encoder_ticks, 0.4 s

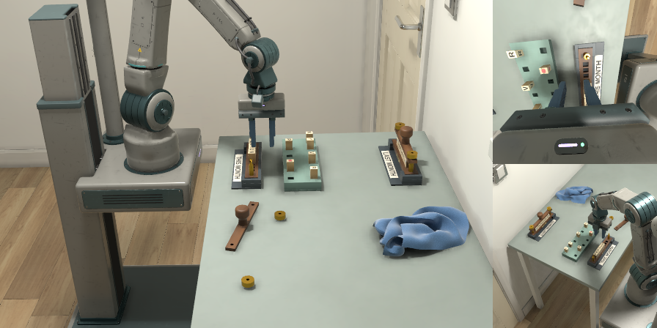R joints -54 7 -82 129 9 50 -123, 366 -135 876, -1 0 -100, -100 0 1, 34. Torso joints 369. Camera 405 -1619 1594, -5 88 -47, 100 3 -4
1433,2125,1119,3520,2148,2621,644,34,369

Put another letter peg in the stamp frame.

1677,2292,1274,3400,2325,2682,469,34,368
